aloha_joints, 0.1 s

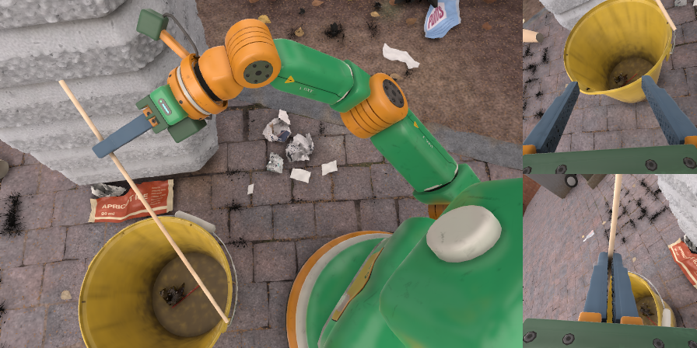R joints 114 7 -65 50 -82 62 47, 510 87 493, 53 73 -43, 31 -64 -70, 4. L joints 101 123 -54 112 132 -90 131, 256 328 364, 67 -39 -63, -68 -68 -29, 80. Torso joints 16. Camera 227 98 846, 25 -27 -93, -79 -62 -4
[1.764, 2.147, -0.949, 1.950, 2.301, -1.570, 2.289, 1.00, 1.994, 0.126, -1.142, 0.880, -1.440, 1.076, 0.817, 0.05, 0.016]

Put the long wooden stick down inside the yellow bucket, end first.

[1.764, 2.147, -0.950, 1.949, 2.301, -1.570, 2.288, 1.00, 1.859, 0.105, -1.173, 0.966, -1.535, 0.815, 0.913, 0.02, 0.016]
